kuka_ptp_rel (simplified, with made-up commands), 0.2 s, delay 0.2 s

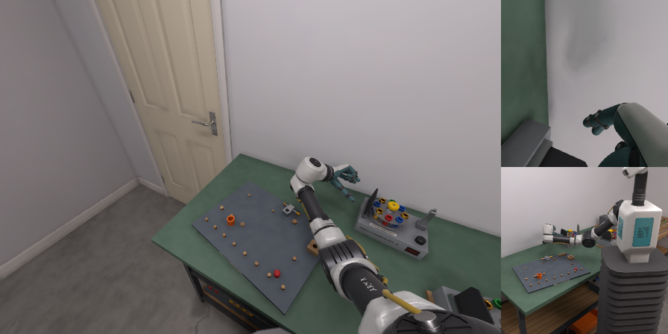R joints 31 25 60 -46 -89 14, 420 -606 992, -68 -56 -48, 64 -77 -2, 96, tips 15 -13 123, 24 105 125, 6 103 125, -10 40 66, -22 39 60. Torso joints 409. Base. Head -22 38. Camera 76 -38 1524, 72 -29 -62, -38 -93 0

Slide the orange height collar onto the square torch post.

PTP_REL {A1 -2.78, A2 -0.97, A3 6.09, A4 1.60, A5 -0.23, A6 -1.82}
GRIP(78.3)
SET_thumb({thumb_x 0.0, thumb_y 7.0, thumb_z 0.0})
SET_index({index_x 0.0, index_y -7.0, index_z 0.0})
SET_middle({middle_x 0.2, middle_y -5.6, middle_z -0.2})
